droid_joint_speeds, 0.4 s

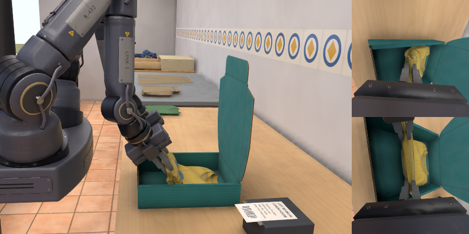R joints -44 55 -30 141 -8 -42 -61, 384 -70 92, 56 25 -79, 82 -2 58, 6. L joints -62 62 -38 137 0 -30 128, 385 58 91, 57 -10 -82, 82 -2 57, 8. Torso joints 579. Base. Camera 274 -937 458, 14 96 -25, 99 -14 3

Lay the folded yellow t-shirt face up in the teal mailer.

[0.08, 0.11, 0.08, 0.00, -0.03, 0.00, 0.06, 0.95, 0.17, 0.02, 0.19, 0.00, 0.10, 0.01, -0.14, 0.94, 0.001, 0.000, 0.000, 0.000]
